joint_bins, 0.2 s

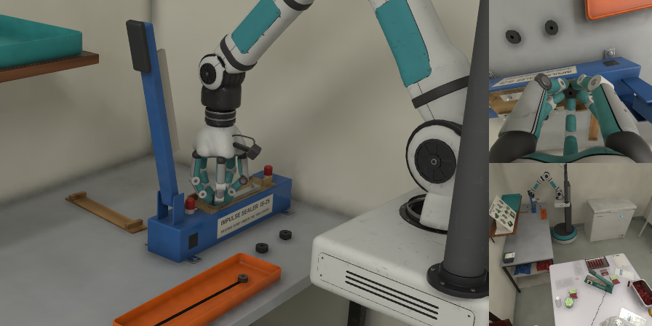R joints 1 25 111 0 43 -31, 553 -9 899, 0 0 -100, 87 50 0, 20, tips 0 -18 146, 16 -6 146, 10 14 146, -10 15 146, -17 -5 146. Torso joints 650. Base. Camera -454 1107 1498, 61 -72 -33, -75 -66 5

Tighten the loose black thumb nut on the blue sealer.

128 128 129 128 128 207 9 128 125 129 132 126 130 130 131 130 126 131 131 125 127 130 128 128 128 128
